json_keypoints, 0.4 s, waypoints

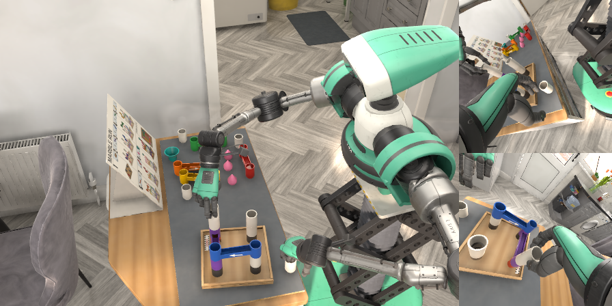R 555 2 902, 0 2 -100, 34 94 2, 28, tips 15 24 124, 24 66 126, 7 68 125, -10 43 56, -22 41 51. L 344 219 849, 0 0 -100, -17 98 0, 46, tips 15 -16 124, 24 -77 125, 6 -78 125, -10 -41 66, -22 -39 59. Base. Camera 647 967 1942, -12 -76 -64, -98 19 -4
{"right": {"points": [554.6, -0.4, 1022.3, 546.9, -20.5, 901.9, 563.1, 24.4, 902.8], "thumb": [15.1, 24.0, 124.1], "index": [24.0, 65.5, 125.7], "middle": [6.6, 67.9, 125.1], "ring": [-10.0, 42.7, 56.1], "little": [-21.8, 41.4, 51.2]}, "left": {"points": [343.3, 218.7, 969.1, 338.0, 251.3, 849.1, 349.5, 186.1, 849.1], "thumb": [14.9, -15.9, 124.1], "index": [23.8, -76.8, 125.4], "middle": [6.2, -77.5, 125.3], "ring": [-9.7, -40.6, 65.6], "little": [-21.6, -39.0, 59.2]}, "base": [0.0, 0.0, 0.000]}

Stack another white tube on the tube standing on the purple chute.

{"right": {"points": [554.9, -0.8, 1031.8, 544.7, -27.7, 911.2, 565.6, 30.6, 912.4], "thumb": [15.1, 16.5, 124.1], "index": [24.1, 75.7, 125.8], "middle": [6.5, 76.3, 125.2], "ring": [-10.0, 41.7, 58.6], "little": [-21.8, 40.4, 53.7]}, "left": {"points": [343.6, 218.8, 969.1, 338.3, 251.3, 849.1, 349.8, 186.1, 849.2], "thumb": [15.0, -16.3, 124.1], "index": [23.8, -76.9, 125.4], "middle": [6.2, -77.0, 125.2], "ring": [-9.7, -40.6, 65.8], "little": [-21.3, -39.1, 58.8]}}
